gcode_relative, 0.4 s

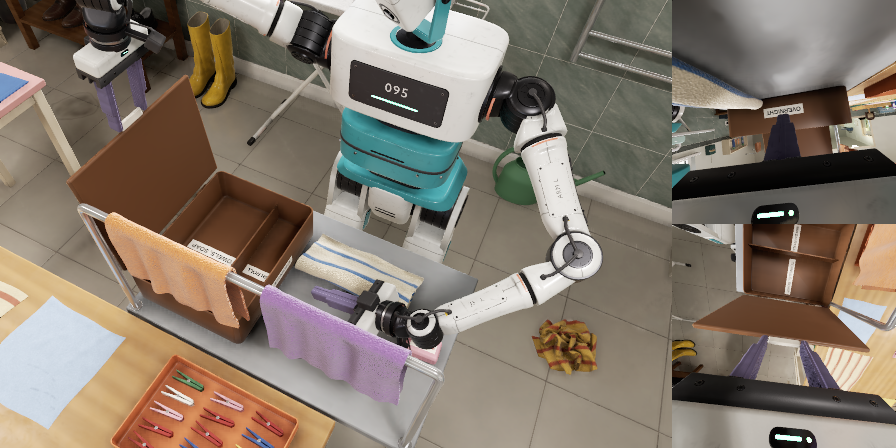R 424 -437 398, 0 -13 -99, 100 0 0, 60. L 442 -15 75, -10 -92 -37, 99 -11 0, 0. Base. Camera 950 232 1066, -56 -24 -79, -44 90 4

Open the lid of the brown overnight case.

T1 G91 G1 X-0.2 Y-16.0 Z-2.7 A0.8 B0.2 C0.1 S53.7
